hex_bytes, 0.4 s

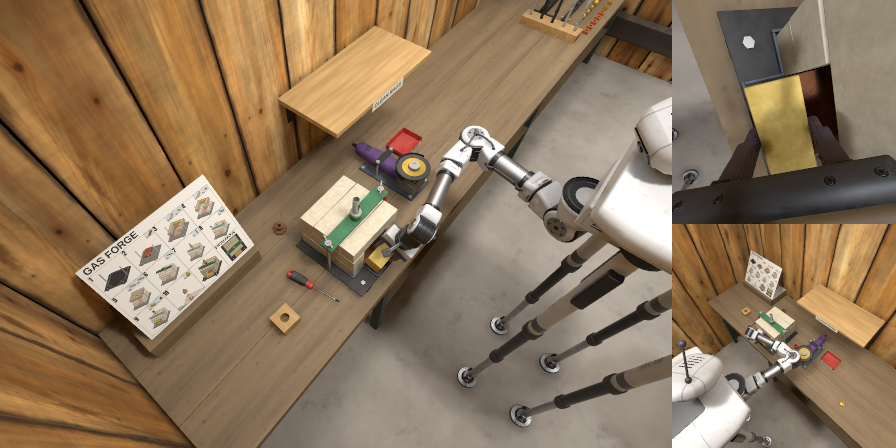R 148 1169 624, -37 91 18, -70 -40 59, 58. Base. Camera 1252, -1 85 53, 100 1 0

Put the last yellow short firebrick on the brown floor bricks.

7F87DF82F800800800995800800800
